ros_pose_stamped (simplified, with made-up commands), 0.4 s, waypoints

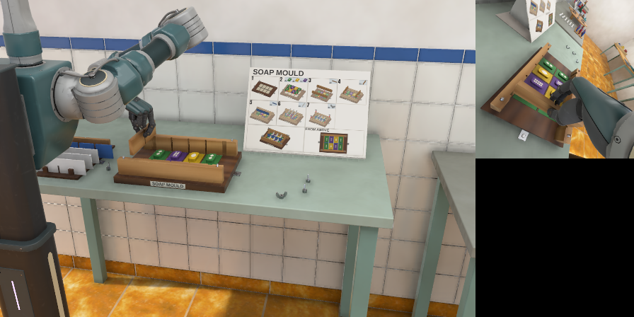R 421 -103 123, 0 1 -100, -1 -100 -1, 8, tips 16 36 124, 23 59 125, 7 59 125, -10 42 57, -22 41 51. Base. Camera -892 -689 669, 89 19 -42, 20 -98 -1
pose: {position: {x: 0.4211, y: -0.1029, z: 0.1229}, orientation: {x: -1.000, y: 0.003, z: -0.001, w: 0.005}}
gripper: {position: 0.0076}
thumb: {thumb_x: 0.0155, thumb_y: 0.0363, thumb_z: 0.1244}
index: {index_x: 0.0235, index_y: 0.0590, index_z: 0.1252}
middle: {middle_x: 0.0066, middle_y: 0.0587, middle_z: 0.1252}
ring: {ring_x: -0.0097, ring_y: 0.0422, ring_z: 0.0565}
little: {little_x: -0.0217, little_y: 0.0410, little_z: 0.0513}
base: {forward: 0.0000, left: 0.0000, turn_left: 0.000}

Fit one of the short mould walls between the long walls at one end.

pose: {position: {x: 0.4214, y: -0.1020, z: 0.1183}, orientation: {x: -1.000, y: -0.005, z: 0.002, w: 0.004}}
gripper: {position: 0.0000}
thumb: {thumb_x: 0.0164, thumb_y: 0.0479, thumb_z: 0.1202}
index: {index_x: 0.0225, index_y: 0.0532, index_z: 0.1233}
middle: {middle_x: 0.0059, middle_y: 0.0529, middle_z: 0.1226}
ring: {ring_x: -0.0099, ring_y: 0.0414, ring_z: 0.0574}
little: {little_x: -0.0213, little_y: 0.0410, little_z: 0.0512}
base: {forward: 0.0004, left: 0.0006, turn_left: 0.000}
